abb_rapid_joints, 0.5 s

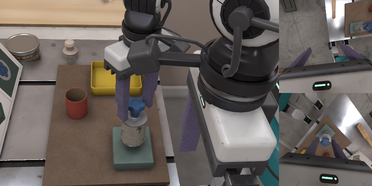R joints 132 14 -115 97 -50 76 124, 405 -27 160, 0 1 -100, 82 57 0, 56. L joints -13 138 43 102 140 -96 40, 357 258 304, 0 0 -100, 0 -100 0, 128. Torso joints 329. Base. Camera 478 494 685, -11 -73 -68, -99 9 7
T_ROB_R: MoveAbsJ [131.7,13.6,-115.0,96.5,-49.9,75.5,123.7], vmax, fine, tool0;
T_ROB_R: g_MoveTo 56.4;
T_ROB_L: MoveAbsJ [-13.3,138.2,42.6,102.1,140.4,-96.3,39.6], vmax, fine, tool0;
T_ROB_L: g_MoveTo 128.0;
Set_torso [329.2];
Set_base [0.0,0.0,0.0];

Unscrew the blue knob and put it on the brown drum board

T_ROB_R: MoveAbsJ [131.6,13.7,-115.0,96.6,-49.9,75.5,123.8], vmax, fine, tool0;
T_ROB_R: g_MoveTo 16.4;
Set_base [-0.2,0.0,0.0];
